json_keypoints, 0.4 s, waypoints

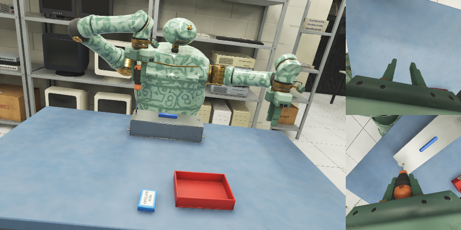R 427 -140 232, 0 0 -100, 45 89 1, 31. L 520 397 149, 0 0 -100, 100 -1 0, 36. Base. Camera 1380 -23 463, -93 4 -36, 0 99 12
{"right": {"points": [426.1, -140.4, 351.6, 415.1, -163.0, 231.5, 438.1, -117.0, 231.7]}, "left": {"points": [520.0, 397.7, 268.9, 547.8, 397.2, 148.9, 491.7, 397.8, 149.0]}, "base": [0.0, 0.0, 0.000]}

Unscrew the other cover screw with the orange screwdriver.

{"right": {"points": [424.1, -141.7, 353.1, 414.9, -143.7, 233.0, 434.5, -138.9, 233.1]}, "left": {"points": [519.7, 398.0, 268.9, 547.5, 397.4, 148.9, 491.4, 398.0, 149.0]}}
